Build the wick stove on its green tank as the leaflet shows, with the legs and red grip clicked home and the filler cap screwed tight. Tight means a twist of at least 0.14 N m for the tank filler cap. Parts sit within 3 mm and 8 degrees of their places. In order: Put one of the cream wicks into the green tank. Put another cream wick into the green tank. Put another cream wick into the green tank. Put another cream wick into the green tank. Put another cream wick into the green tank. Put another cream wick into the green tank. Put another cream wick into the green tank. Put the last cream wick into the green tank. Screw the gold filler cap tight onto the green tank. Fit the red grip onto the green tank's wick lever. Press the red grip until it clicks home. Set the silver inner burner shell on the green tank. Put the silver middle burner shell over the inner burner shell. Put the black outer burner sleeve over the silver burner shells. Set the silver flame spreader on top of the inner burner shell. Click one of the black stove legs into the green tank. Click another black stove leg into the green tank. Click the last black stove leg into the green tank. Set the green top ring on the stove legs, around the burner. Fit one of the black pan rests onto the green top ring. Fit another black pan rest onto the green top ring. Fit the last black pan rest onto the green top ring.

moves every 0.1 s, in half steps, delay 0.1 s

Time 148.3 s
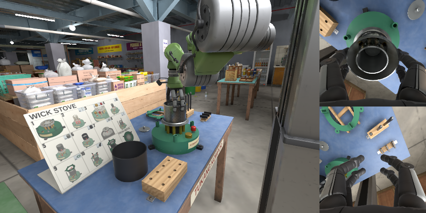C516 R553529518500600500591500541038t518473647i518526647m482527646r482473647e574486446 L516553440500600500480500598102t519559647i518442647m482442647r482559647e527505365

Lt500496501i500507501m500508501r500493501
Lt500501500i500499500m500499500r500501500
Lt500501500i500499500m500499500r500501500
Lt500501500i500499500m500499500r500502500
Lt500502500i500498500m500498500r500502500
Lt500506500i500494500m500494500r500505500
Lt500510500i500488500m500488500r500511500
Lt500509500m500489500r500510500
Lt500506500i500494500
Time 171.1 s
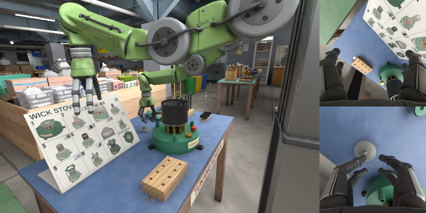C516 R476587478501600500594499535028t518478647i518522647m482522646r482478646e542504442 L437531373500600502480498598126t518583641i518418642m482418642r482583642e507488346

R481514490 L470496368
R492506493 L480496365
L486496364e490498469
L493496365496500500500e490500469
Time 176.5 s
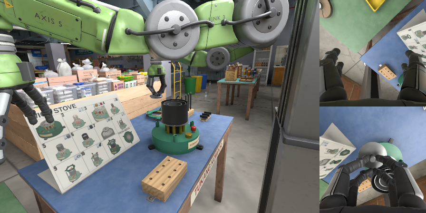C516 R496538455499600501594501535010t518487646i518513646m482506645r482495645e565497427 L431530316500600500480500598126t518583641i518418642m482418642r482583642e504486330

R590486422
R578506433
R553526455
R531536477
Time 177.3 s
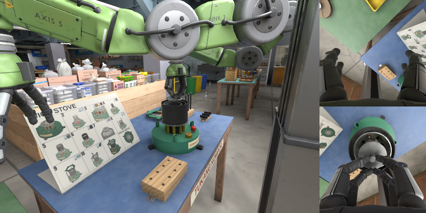C516 R517539436500600500594500535010t518487646i518513646m482506645r482495645e589499418 L430530316500600500480500598126t518583641i518418642m482418642r482583642e504486330

R502500499
R502504499
R501516502498500501500
R501526502
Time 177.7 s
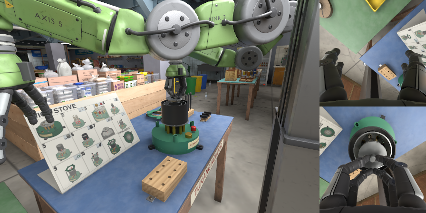C516 R517540436500600500594500535010t518487646i518513646m482506645r482495645e589500418 L431530316500600500480500598126t518583641i518418642m482418642r482583642e504486330

R503528501
R503524501
R504514498
hold
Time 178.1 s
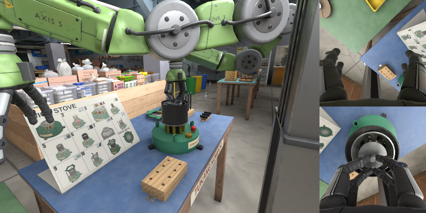C516 R517545436500600499594500535010t518487646i518513646m482506645r482495645e589502418 L431530316500600500480500598126t518583641i518418642m482418642r482583642e504486330

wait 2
R503502501t500509497i500487495m500489495r500511495
Rt500503499i500496499m500496499r500504499
Rt500499500i500501500m500501500r500499500
Rt500499500i500501500m500501500r500499500
Rt500498500i500502500m500502500r500498500
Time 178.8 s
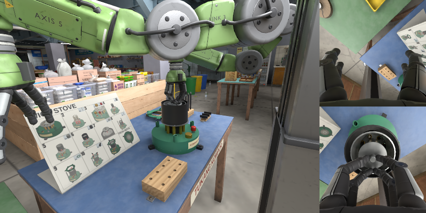C516 R517546436500600499594500535013t518486647i518515647m482507646r482493646e590503418 L431530316500600500480500598126t518583641i518418642m482418642r482583642e504486330

Rt500498500i500502500m500502500
Rt500494500i500505500m500507500r500493500
Rt500494500i500506500m500511500r500488500
Rt500497500i500504500m500510500
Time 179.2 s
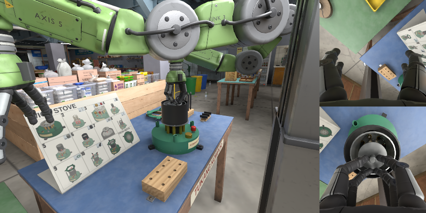C516 R517546436500600499594500535019t518482647i518517647m482510646r482491646e589503418 L431530316500600500480500598126t518583641i518418642m482418642r482583642e504486330

Rm500507501
R502494499r500496501
R503472501r500498500
R502448504500502500500m500501500r500499500
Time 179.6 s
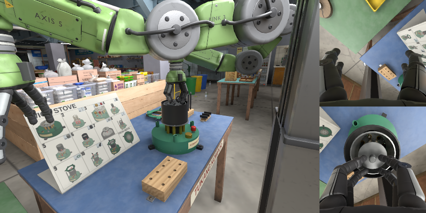C516 R517546436500600499594500535026t518479647i518521647m482520647r482480646e589503418 L431530316500600500480500598126t518583641i518418642m482418642r482583642e504486330

R494446523500510500500
R487462548500522500500
R475486584500536500500
R467508611502546499500
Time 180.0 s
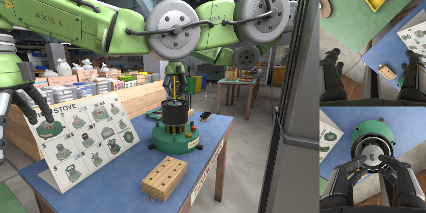C516 R515536441500600499596501528026t518479647i518521647m482521647r482479646e586497419 L431530316500600500480500598126t518583641i518418642m482418642r482583642e504486330

R465524625502552499500e429506541
R470532630503554501500e437506548
R480534631503554501500
R489536631503554501500
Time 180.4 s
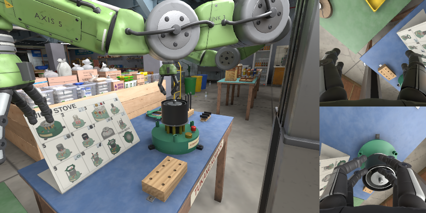C516 R508540465501600499600499493026t518479647i518521647m482521647r482479646e571498427 L430530316500600500480500598126t518583641i518418642m482418642r482583642e504486330

R505534627504552503500
R523534619504550503500
R538528588503542501500
R543522554503530501500
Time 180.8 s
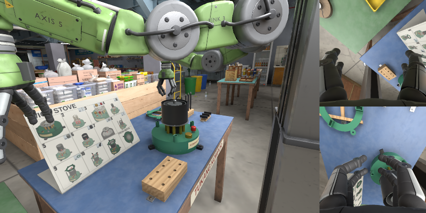C516 R508548491500600499590499457026t518479647i518521647m482521647r482479646e563501439 L431530316500600500480500598126t518583641i518418642m482418642r482583642e504486330

R531512524503516501500
hold
hold
hold
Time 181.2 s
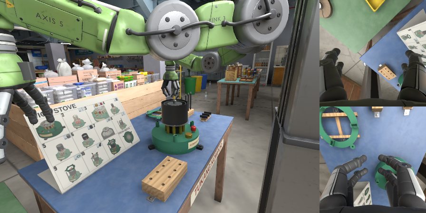C516 R514551499500600499583500444026t518479647i518521647m482521647r482479646e564502442 L431529316500600500480500598126t518583641i518418642m482418642r482583642e504486330

hold
hold
B499497500
B497487500
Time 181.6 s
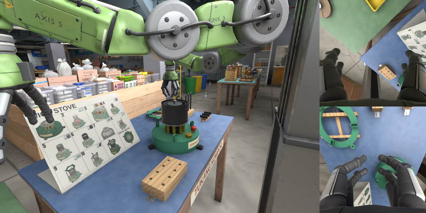C516 R514551499500600500583500445026t518479647i518521647m482521647r482479646e564502441 L431530316500600500480500598126t518583641i518418642m482418642r482583642e504486330

B494472500
B492459499
B490449499
B489444499
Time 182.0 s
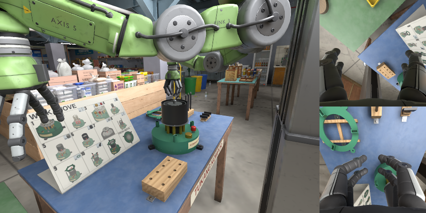C516 R520550505500600500583500445026t518479647i518521647m482521647r482479646e571502449 L436531322501600501480499598126t518583641i518418642m482418642r482583642e511486338

B488444499
B489449499
B491458500
B494470500
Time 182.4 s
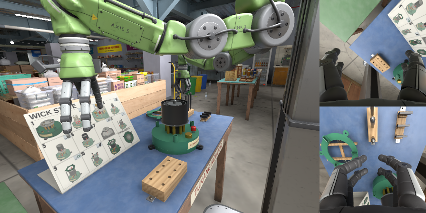C516 R538551524500600499583500444026t518479647i518521647m482521647r482479646e587502466 L454529342500600500480500598126t518583641i518418642m482418642r482583642e526486355

R494496489502500499500 B497485500
hold
hold
hold
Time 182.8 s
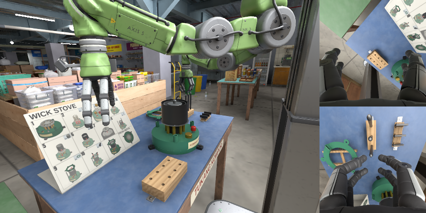C516 R543551529500600500583500444026t518479647i518521647m482521647r482479646e592503472 L459529347500600500480500598126t518583641i518418642m482418642r482583642e532486361

hold
hold
R505504504t500501500i500499500m500499500r500501500
R498510505
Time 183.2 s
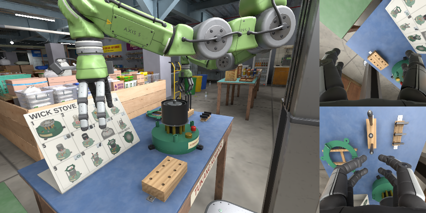C516 R542551529500600500583500444026t518479647i518521647m482521647r482479646e592503472 L458530346500600500480500598126t518583641i518418642m482418642r482583642e532486361

R496530502500498500500
R496550497
R498552496
R502538499
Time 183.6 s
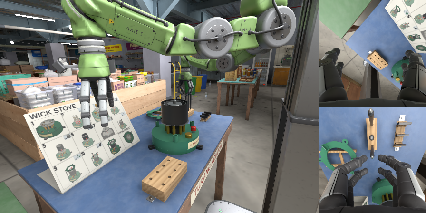C516 R542557530500600499584499445024t518480647i518520647m482520647r482480646e592505472 L459530347500600500480500598126t518583641i518418642m482418642r482583642e532486361

R504520500
R504506500
hold
hold
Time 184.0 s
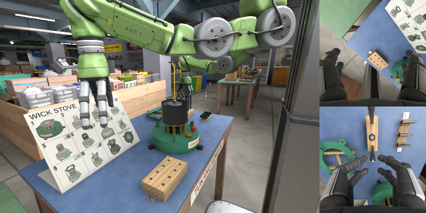C516 R542562529500600500584500445024t518480647i518520647m482520647r482480646e592507472 L459530347500600500480500598126t518583641i518418642m482418642r482583642e532486361

hold
hold
hold
R500498500
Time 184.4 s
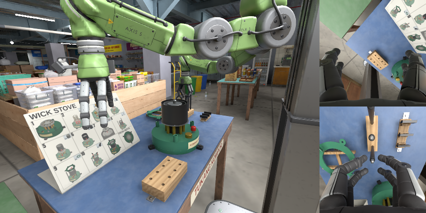C516 R542562529500600500584500445024t518480647i518520647m482520647r482480646e592507471 L458530347500600500480500598126t518583641i518418642m482418642r482583642e532486361

hold
hold
hold
R500500496
R497500495
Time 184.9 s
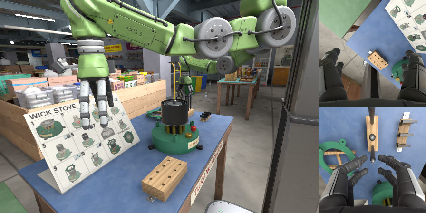C516 R542562529500600500584500445024t518480647i518520647m482520647r482480646e592507472 L459530347500600500480500598126t518583641i518418642m482418642r482583642e532486361

hold
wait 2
Rt500505500i500495500m500495500r500504500
hold
R502498499t500506500i500495500m500495500r500505500
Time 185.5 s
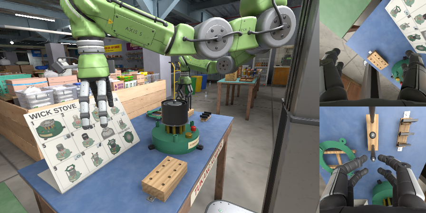C516 R541562529500600500584500445022t518481647i518519647m482519647r482481646e592507471 L459530347500600500480500598126t518583641i518418642m482418642r482583642e532486361

Rt500505500i500495500m500495500r500505500
Rt500505500i500495500m500495500r500505500
Rt500505500i500495500m500494500r500505500
Rt500501500i500499500m500494500r500505500
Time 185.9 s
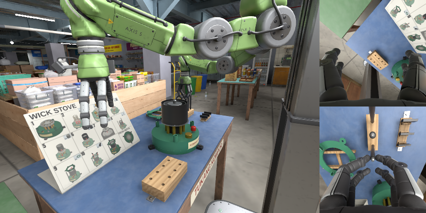C516 R541562529500600500584500445009t518488647i518513647m482512647r482487646e592507471 L459530347500600500480500598126t518583641i518418642m482418642r482583642e532486361

Rm500494500r500505500
Rm500495500r500505500
Rt500502499i500497499m500499499r500503500
Rt500509496i500487495m500489494r500510495
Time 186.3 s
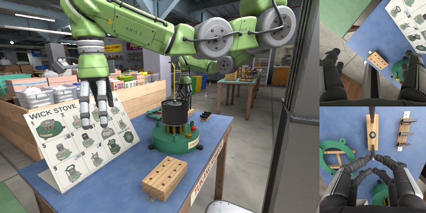C516 R541562529500600500584500445009t518489647i518513647m482506647r482492647e592507471 L459530347500600500480500598126t518583641i518418642m482418642r482583642e532486361

Rt500514494i500481492m500483491r500516492
Ri500482492r500515492
hold
Rm500484492
hold
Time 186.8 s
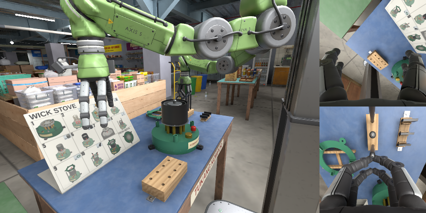C516 R541562529500600500584500445000t518496645i518505644m482505646r482494646e592507471 L458530347500600500480500598126t518583641i518418642m482418642r482583642e532486361

R503484501
R503458501
R501436497
R495426491t500509495i500486493m500482491r500517491
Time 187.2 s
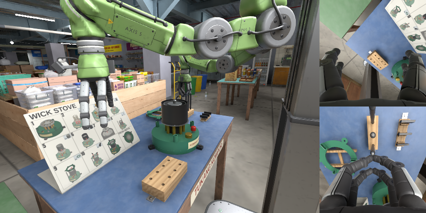C516 R541557529500600500584500445000t518495645i518506645m482505646r482494646e592506471 L458530347500600500480500598126t518583641i518418642m482418642r482583642e532486361

R478430471t500512494i500483491m500479489r500520489
R455444447t500515492i500479488m500475485r500524486
R462470455t500517491i500476486m500472483r500527484
R484490479t500519489i500473483m500469480r500530481
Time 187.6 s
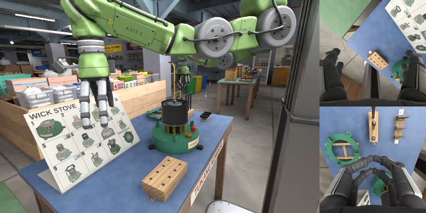C516 R535544522500600500584500445000t518496645i518506645m482504646r482494646e590500471 L459530347500600500480500598126t518583641i518418642m482418642r482583642e532486361

Rt500520488i500471481m500468478r500532479
Rt500519488i500472482m500469479r500531479
Rt500513492i500479488m500476485r500524485
R515508515t500508494i500485491m500482489r500518489
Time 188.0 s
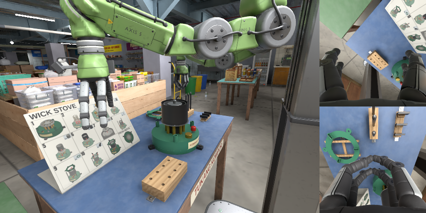C516 R534544521500600500584500445000t518496645i518506645m482504646r482494646e589500470 L458530347500600500480500598126t518583641i518418642m482418642r482583642e532486361

R530522534t500496498i500499497m500499496r500502496
R538532545t500485501i500514502m500515500r500487500
R539532547t500483503i500518504m500519502r500483502
R527522533t500488503i500515504m500516503r500486503
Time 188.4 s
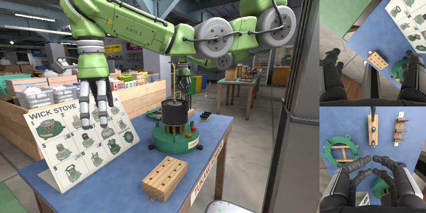C516 R539549528500600499583500445010t518486645i518512645m482511645r482488645e590501472 L458530347500600500480500598126t518583641i518418642m482418642r482583642e532486361

R513508516i500507501m500507501
Rt501500500i500501500r500499500
R503500496
Rt500501500m500499500
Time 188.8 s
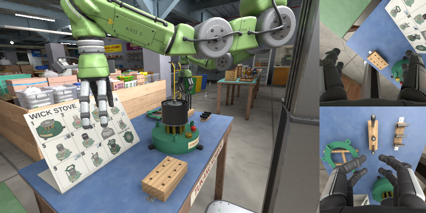C516 R542551531500600500584500445028t518478647i518522647m482522646r482478647e591502473 L459530347500600500480500598126t518583641i518418642m482418642r482583642e532486361

R504502503i500499500r500501500
R507504510t500501500
R507522510
R505546504t500501500i500499500m500499500r500501500
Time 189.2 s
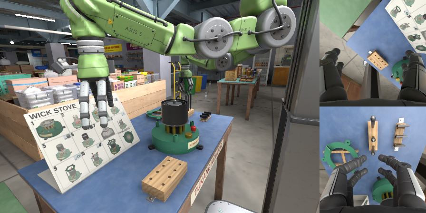C516 R542552532500600500584500445026t518479647i518521647m482521646r482479647e591503474 L459530347500600500480500598126t518583641i518418642m482418642r482583642e532486361

R503554501
R502544499
R504526498
R502510499
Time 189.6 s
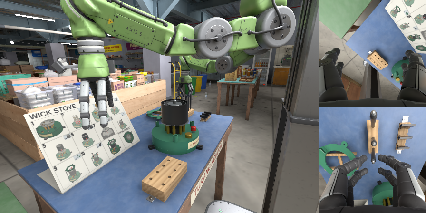C516 R543562532500600499584499445024t518480647i518520647m482520646r482480647e591506473 L459530347500600500480500598126t518583641i518418642m482418642r482583642e532486361

hold
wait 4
R504500500
hold
hold
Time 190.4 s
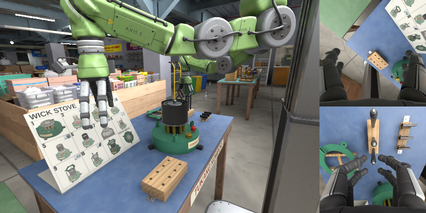C516 R543562532500600500584500445024t518480647i518520647m482520646r482480647e592507473 L459530347500600500480500598126t518583641i518418642m482418642r482583642e532486361

R502498499
hold
R501498497
R498498492
R497498490
hold
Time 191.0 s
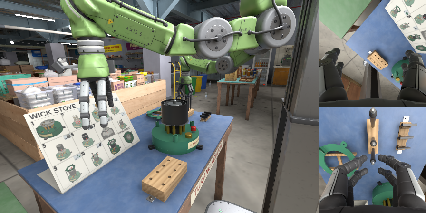C516 R543562532500600500584500445024t518480647i518520647m482520646r482480647e592507473 L459530347500600500480500598126t518583641i518418642m482418642r482583642e532486361

R501498497
hold
hold
Rt500504500i500496500m500497500r500504500
Rt500505500i500494500m500496500r500505500
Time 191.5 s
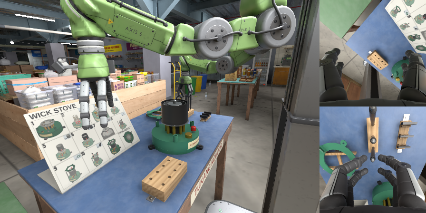C516 R542562531500600500584500445024t518480647i518520647m482520646r482480647e592507472 L459530347500600500480500598126t518583641i518418642m482418642r482583642e532486361

Rt500505500m500495500r500505500
Rt500505500i500494500m500495500r500505500
Rt500505500i500494500m500495500r500505500
Rt500505500i500494500m500495500r500505500
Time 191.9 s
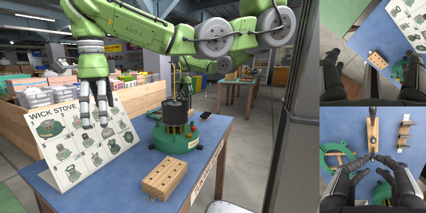C516 R542562531500600500584500445011t518487647i518513647m482514646r482486647e592507472 L459530347500600500480500598126t518583641i518418642m482418642r482583642e532486361

Rt500500499i500499499m500495500r500505500
Rt500500499m500495500r500505500
Rm500495500r500505500
Rm500495500r500505500
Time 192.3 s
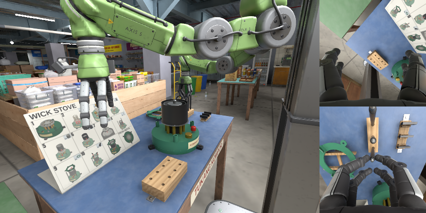C516 R542562531500600500584500445010t518487647i518513647m482508647r482493647e592507472 L459530347500600500480500598126t518583641i518418642m482418642r482583642e532486361

Rt500506497i500490496m500492496r500508496
Rt500513494i500481491m500483490r500517490
Rt500511496i500483493m500485492r500515492
Rt500511496i500484493r500515492
Ri500483493m500485493
Rt500512495i500482492m500484492r500516492
R502490499m500484491r500517491
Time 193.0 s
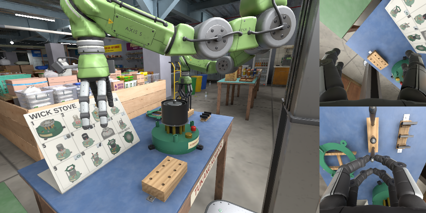C516 R542562531500600500584500445007t518489646i518511646m482506646r482495646e592507472 L459530347500600500480500598126t518583641i518418642m482418642r482583642e532486361

R502466499t500513494i500481491m500483491
R501440497r500518490
R496426493t500514494i500479490m500482490r500519490
R484428479t500516492i500476487m500478487r500522487
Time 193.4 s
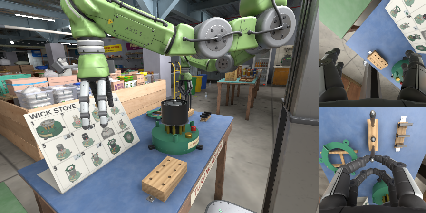C516 R542554531500600500583500445006t518489646i518511646m482506645r482495646e592505472 L459530347500600500480500598126t518583641i518418642m482418642r482583642e532486361

R460440451t500519490i500473485m500475485r500525484
R438452427t500521488i500470482m500472482r500528481
R425464409502500499500t500522487i500467480m500470480r500530479
R422470401t500522488r500530480
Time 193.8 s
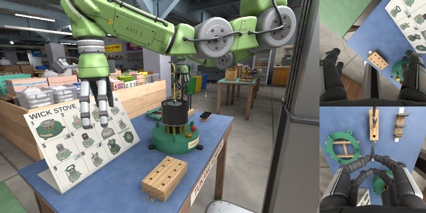C516 R530542517500600501583501445005t518490645i518511646m482505645r482496645e588500469 L459530347500600500480500598126t518583641i518418642m482418642r482583642e532486361

R421474397
R421476397
R425480395e463478477 Le498502501
R428482393
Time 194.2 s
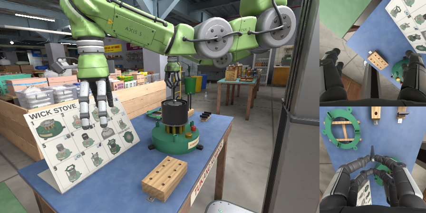C516 R514537496501600502584500445005t518490645i518511646m482505645r482496645e581497464 L458530347500600500480500598126t518583641i518418642m482418642r482583642e532486361

R432482391500500500500
R435484389
R440482385
R445486382
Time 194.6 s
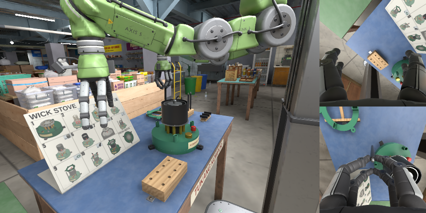C516 R500534472501600503584500445005t518490645i518511646m482505645r482496645e572494458 L458530347500600500480500598126t518583641i518418642m482418642r482583642e532486361

R453486380
R461486378500500500500
R473488376
R488490377
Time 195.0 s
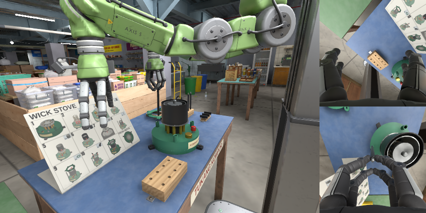C516 R491531450502600503584500445005t518490645i518511646m482505645r482496645e565492451 L458530347500600500480500598126t518583641i518418642m482418642r482583642e532486361

R507492383
R526496388
R547500393500500500500
R567504402
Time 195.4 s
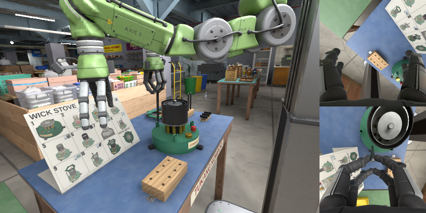C516 R493531425502600503584501445005t518490645i518511646m482505645r482496645e563491441 L458530347500600500480500598126t518583641i518418642m482418642r482583642e532486361

R582512417
R584522436
R560530460
R534532484
